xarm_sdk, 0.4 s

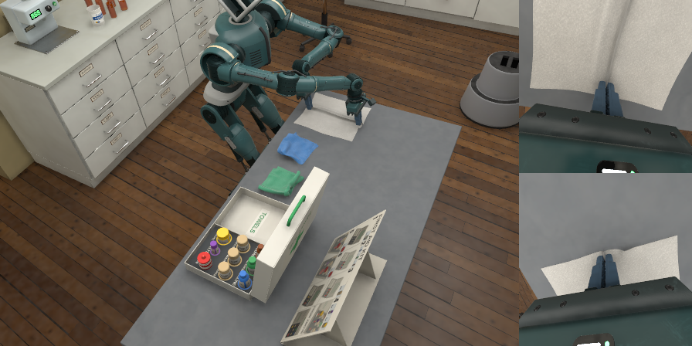R 598 5 15, 20 1 -98, -3 -100 -2, 3. L 353 13 15, 22 -1 -98, -1 -100 1, 3. Base. Camera 1024 -1456 1343, -38 56 -74, 87 49 -8
right.set_servo_cartesian([598.4, 4.9, 15.0, -179.1, -11.6, -1.9])
right.set_gripper_position(24)
left.set_servo_cartesian([353.5, 13.3, 15.3, 179.6, -12.6, -0.4])
left.set_gripper_position(20)
base.move(0.0, 0.0, 0.0)

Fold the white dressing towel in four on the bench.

right.set_servo_cartesian([598.5, 3.9, 11.0, -179.1, -11.1, -1.9])
right.set_gripper_position(62)
left.set_servo_cartesian([353.4, 13.5, 12.3, 180.0, -12.3, -0.5])
left.set_gripper_position(59)
base.move(0.0, -0.3, 0.0)
